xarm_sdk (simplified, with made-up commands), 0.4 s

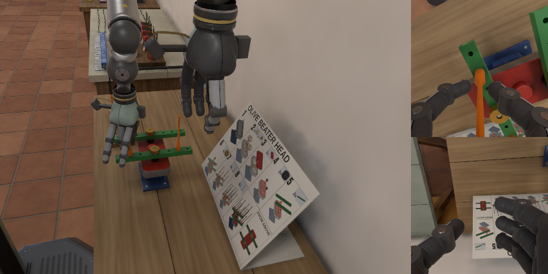R 505 -358 477, -1 1 -100, 0 100 1, 34, tips 0 -26 145, 23 25 147, 0 26 147, -23 25 147. L 393 -38 195, 0 1 -100, 50 87 1, 17, tips 0 18 145, 23 -97 134, 0 -17 147, -23 -96 135. Base. Camera 356 -762 746, 29 76 -59, 95 -30 8
right.set_servo_cartesian([504.6, -357.7, 477.2, 179.5, -0.4, 179.9])
right.set_gripper_position(229)
right.move_thumb(0.0, -26.1, 145.0)
right.move_index(23.0, 25.0, 146.9)
right.move_middle(0.0, 25.5, 147.1)
right.move_ring(-23.0, 25.2, 146.8)
left.set_servo_cartesian([392.9, -37.6, 194.8, 179.6, -0.5, 150.2])
left.set_gripper_position(117)
left.move_thumb(0.0, 18.4, 144.7)
left.move_index(23.0, -97.1, 133.8)
left.move_middle(0.0, -16.6, 146.7)
left.move_ring(-23.0, -95.7, 134.6)
base.move(0.0, 0.0, 0.0)

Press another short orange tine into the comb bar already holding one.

right.set_servo_cartesian([503.9, -356.8, 477.8, 179.5, -0.5, 179.9])
right.set_gripper_position(230)
right.move_thumb(0.0, -26.5, 145.1)
right.move_index(23.0, 25.8, 146.9)
right.move_middle(0.0, 25.7, 147.0)
right.move_ring(-23.0, 24.5, 146.7)
left.set_servo_cartesian([392.4, -37.3, 177.4, 179.5, -0.2, 150.2])
left.set_gripper_position(122)
left.move_thumb(0.0, 19.4, 144.6)
left.move_index(23.0, -101.4, 129.9)
left.move_ring(-23.0, -102.3, 129.7)
base.move(0.0, 0.1, 0.0)
